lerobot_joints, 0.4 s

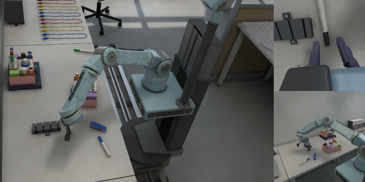R joints -13 64 34 68 -82 92 115, 631 241 64, 4 -42 -91, -99 -10 0, 36. Torso joints 476. Base. Camera 774 1285 1313, -32 -67 -67, -94 28 16
{"j1.pos": -13.3, "j2.pos": 64.4, "j3.pos": 34.4, "j4.pos": 68.4, "j5.pos": -81.9, "j6.pos": 91.8, "j7.pos": 115.5, "grip.pos": 49, "t1.pos": 476.5, "forward.pos": 0.0, "left.pos": 0.0, "turn_left.pos": 0.0}

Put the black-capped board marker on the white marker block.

{"j1.pos": -10.9, "j2.pos": 67.0, "j3.pos": 35.7, "j4.pos": 71.8, "j5.pos": -84.3, "j6.pos": 87.9, "j7.pos": 120.3, "grip.pos": 49, "t1.pos": 476.9, "forward.pos": 0.0, "left.pos": 0.2, "turn_left.pos": 0.0}
